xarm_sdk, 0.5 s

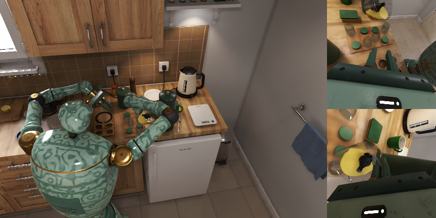R 551 -265 174, 56 -38 -73, 60 -43 68, 3. L 523 2 162, -14 -77 -62, -99 14 5, 27. Base. Camera -591 -523 1215, 74 10 -67, 16 -99 2
right.set_servo_cartesian([551.1, -264.6, 174.1, 137.1, -0.6, 55.1])
right.set_gripper_position(26)
left.set_servo_cartesian([522.9, 1.6, 161.6, 175.7, -51.3, -94.6])
left.set_gripper_position(205)
base.move(0.0, 0.0, 0.0)

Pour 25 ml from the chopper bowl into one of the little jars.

right.set_servo_cartesian([550.8, -264.3, 174.9, 137.1, -0.6, 55.1])
right.set_gripper_position(0)
left.set_servo_cartesian([522.8, 1.6, 161.7, 175.6, -51.3, -94.6])
base.move(-0.1, -0.3, 0.0)
